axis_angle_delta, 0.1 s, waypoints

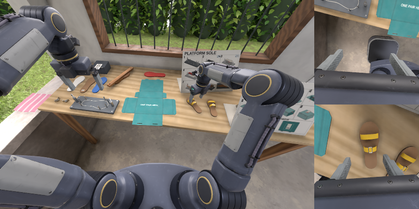R 550 -260 83, 0 0 -100, 42 -91 0, 75. L 402 292 319, 0 0 -100, 0 -100 0, 110. Base. Head 0 51. Camera 49 0 634, 63 0 -77, 0 -100 0

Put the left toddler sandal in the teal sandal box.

right position: 0.2 -0.2 -0.6
left position: 0.0 0.0 0.0; rotation: 0.12 -0.99 -0.01 0.1
base: 0.0 0.0 0.0
head: -0.1 0.0
